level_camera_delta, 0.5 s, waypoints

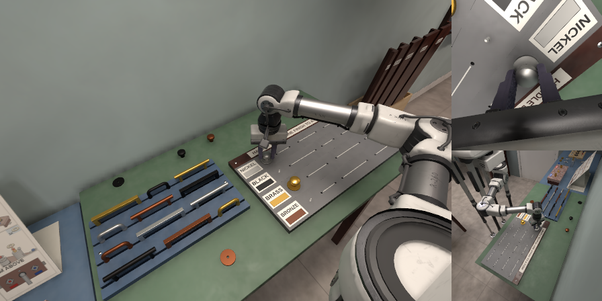R 96 564 522, -1 100 0, -100 -1 6, 30. Base. Camera 613, -6 71 70, 100 8 0

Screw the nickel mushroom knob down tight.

R501500500498628500493 B500500500
